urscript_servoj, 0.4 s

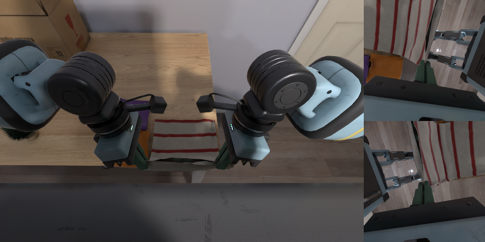R joints 83 36 -63 132 92 -97 4, 294 -88 952, -26 24 -94, 96 0 -27, 3. L joints 102 41 -84 133 97 -80 2, 294 88 950, -25 -25 -94, -97 0 25, 3. Torso joints 438. Base. Head 0 58. Camera 165 0 1335, 53 0 -85, 0 -100 0
servoj([1.4412, 0.6258, -1.1025, 2.3042, 1.6023, -1.7013, 0.0647]) # right
rq_move(248) # right
servoj([1.7816, 0.7091, -1.4714, 2.3131, 1.6941, -1.3917, 0.0428]) # left
rq_move(249) # left
set_torso([0.438])
set_base([0.000, 0.000, 0.0000])
set_head([-0.0008, 1.0179])

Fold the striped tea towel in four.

servoj([1.4220, 0.6274, -1.1069, 2.3086, 1.6258, -1.6956, 0.0770]) # right
rq_move(255) # right
servoj([1.7621, 0.7097, -1.4759, 2.3197, 1.7119, -1.3867, 0.0495]) # left
rq_move(254) # left
